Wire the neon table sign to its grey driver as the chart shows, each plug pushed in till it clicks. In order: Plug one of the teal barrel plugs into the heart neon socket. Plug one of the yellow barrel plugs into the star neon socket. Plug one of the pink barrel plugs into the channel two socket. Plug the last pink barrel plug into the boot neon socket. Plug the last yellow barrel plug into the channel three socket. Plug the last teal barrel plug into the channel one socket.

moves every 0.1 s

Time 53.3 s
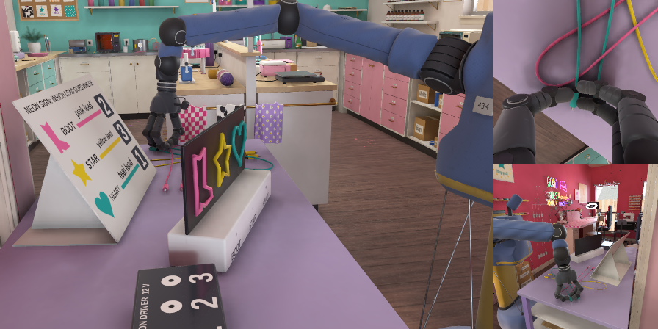C517 R434593610492599488444486418003t500485658i515510660m485512660e538494669

hold
R502499500
hold
hold
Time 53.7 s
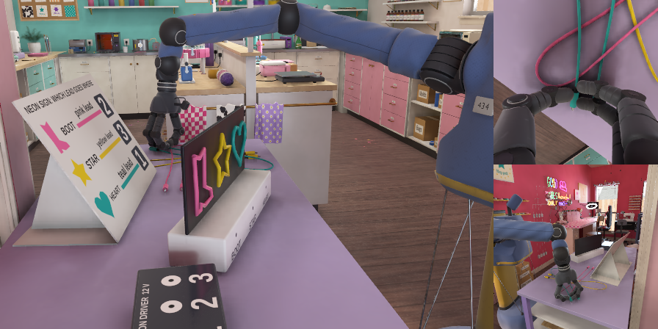C517 R434593610492599488444486418003t500485658i515510659m485512660e538494669

hold
R502491499
R502483498
R504470493
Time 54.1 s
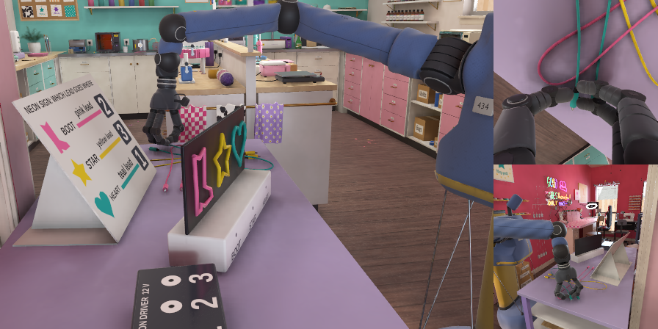C517 R435590610492599488444486418003t500485658i515510659m485512660e538493669

R506459488
R511452480t500504498i500497499m500496499e500480490
R514449474e499476487
R517451468501499499500e499476485
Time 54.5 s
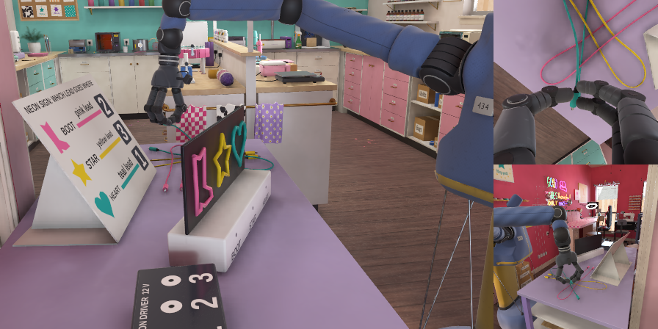C517 R439569601492599488444485418003t500485658i515510660m485511660e540485667

R518454467501498499500t500506497i500496498m500495498e498478484
R519458464501498499500e498476482
R520459462501498499500t500507496i500495497m500494497e500471480
R523460460501498499500e502468478
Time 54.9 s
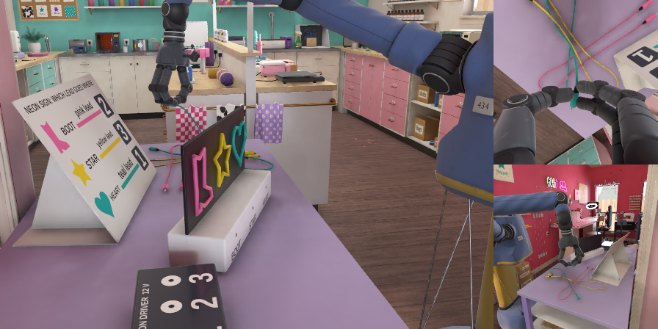C517 R447553586492599489447487416003t500485658i515510660m485511660e540474661

R526462460501497499500e504468479
R529466461501497499500t500508496i500494497m500493497e504472481
R532469461501497499500e506472483
R537474461t500509495i500493497m500492496e511469484
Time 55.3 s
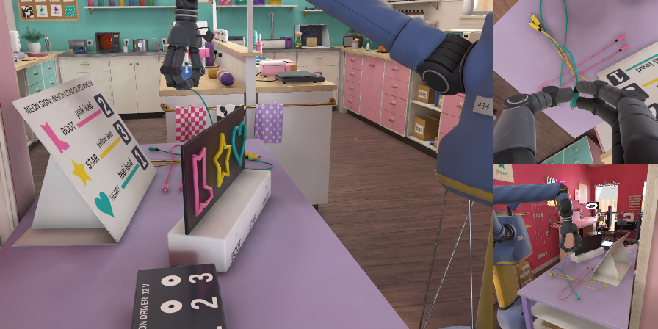C517 R459539570493599491450489414002t500486659i515510660m485511660e543461653

R541477463500498499500e511472486
R544481464500497498500t500511494i500492496m500491495e508482490
R546486465501497498500e509482491
R548491467501497499500e511479491
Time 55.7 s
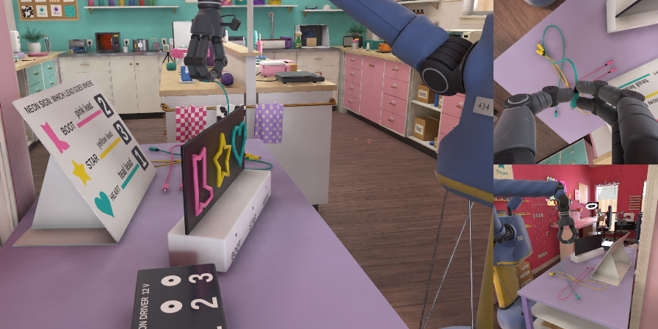C517 R477533556495600492453491412002t500486659i515510660m485511660e548450649

R550492467501497499500t500512493i500491495m500489495e510483494
R551496470500497499500e505492497
R551500471500497498500t500513492i500490494m500488494e502496498
R551503470500497498500e500497495
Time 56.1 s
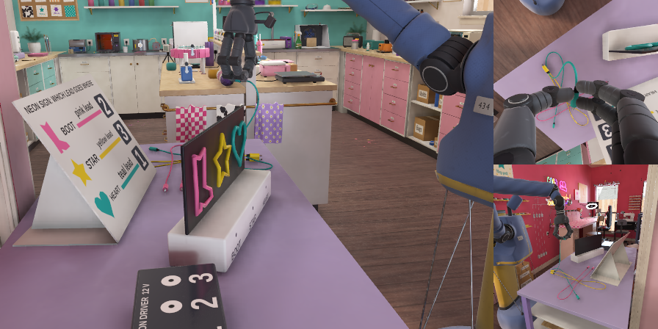C517 R498532543495600494456492410002t500486659i515510660m485511661e552443646

R549504468500497498500e498497491
R548506465500497499500t500515491i500489493m500487493e495496486
R546506462500497499500e493494481
R544507460500497498500e492494476
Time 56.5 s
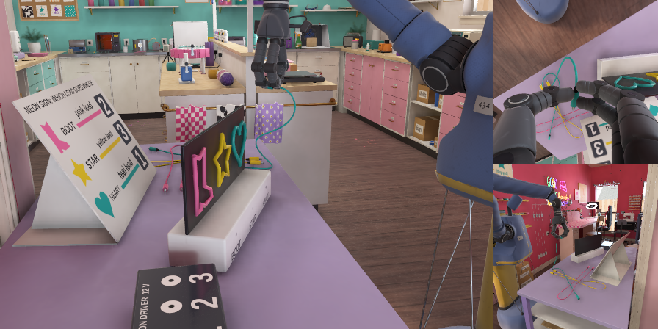C517 R517535529496600495460494409002t500486659i515510660m485511661e552440639

R542508458500497498500t500516490i500487493m500486492e491495472
R541509457500497498500e490495468
R539510457500497499500e489495465
R538510455500497499500t500517489i500486492m500485492e489496462
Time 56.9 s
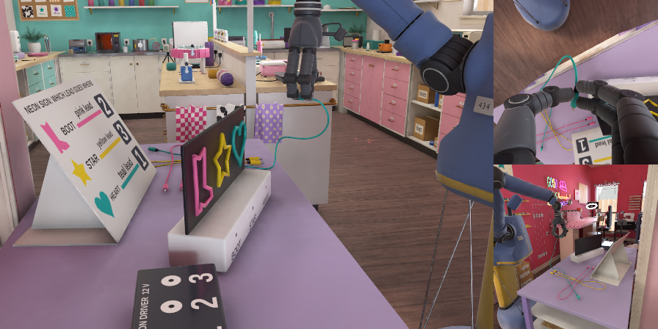C517 R534539512497600497464496407001t500486659i515509661m485511661e549435625

R538510454500497499500e490497459
R537511453500497498500e490497456
R536511453e488500455
R535511452500497499500e485506453
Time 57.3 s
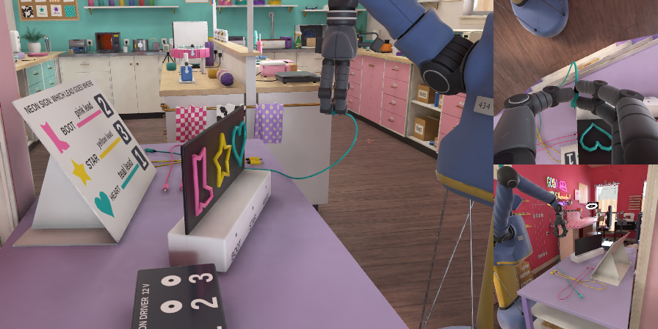C517 R549544493498600498466498406001t500486659i515509661m485511661e546432604

R534511452500497499500e487508451
R534511452500497499500e492505449
R534511451500497499500e496503447
R533512452500497499500e499504448
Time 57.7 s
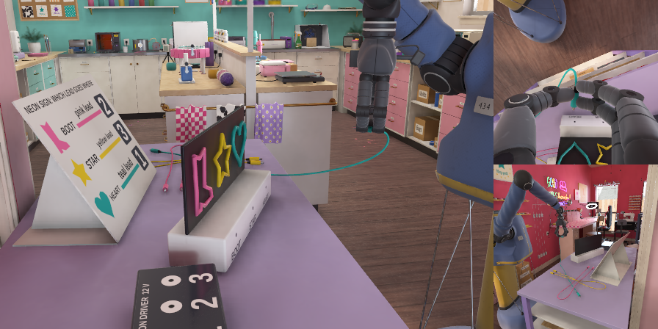C517 R562549474499600500471500404001t500486659i515509661m485511661e544433581

R532512452e501505448
R532512451499498499500e502507447
R531512451500498499500e504508446
R531513451e507509446
